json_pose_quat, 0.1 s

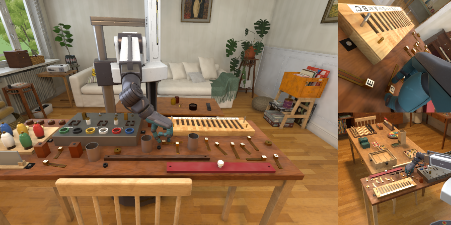R 612 33 20, 14 1 -99, 21 98 4, 8, tips 15 30 122, 15 69 123, 6 36 87, -9 32 79, -18 32 70. Base. Camera 1156 -145 426, -84 31 -44, 34 94 2
{"arm": {"position": [0.612, 0.033, 0.020], "rotation": [0.071, 0.105, 0.992, 0.010], "gripper": 0.008, "thumb": [0.015, 0.030, 0.122], "index": [0.015, 0.069, 0.123], "middle": [0.006, 0.036, 0.087], "ring": [-0.009, 0.032, 0.079], "little": [-0.018, 0.032, 0.070]}, "base": [0.000, 0.000, 0.000]}

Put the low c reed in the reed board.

{"arm": {"gripper": 0.003, "thumb": [0.015, 0.032, 0.122], "index": [0.015, 0.064, 0.123], "middle": [0.006, 0.036, 0.086], "ring": [-0.009, 0.031, 0.077], "little": [-0.017, 0.033, 0.071]}}
